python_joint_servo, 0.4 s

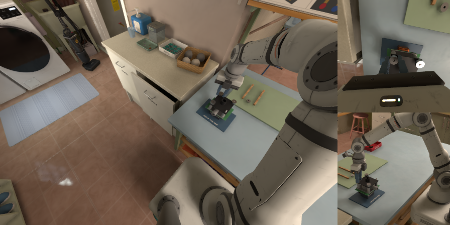R joints -35 22 103 0 55 19, 480 291 128, 0 0 -100, 27 -96 0, 22. Torso joints 489. Base. Camera -27 198 626, 38 37 -85, 69 -72 0
arm.servo_j([-0.604, 0.391, 1.797, 0.005, 0.953, 0.327])
arm.gripper.move(0.022)
torso.move(0.489)
base.move(0.000, 0.000, 0.000)

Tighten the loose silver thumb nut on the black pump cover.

arm.servo_j([-0.605, 0.396, 1.790, 0.005, 0.963, 1.303])
arm.gripper.move(0.019)
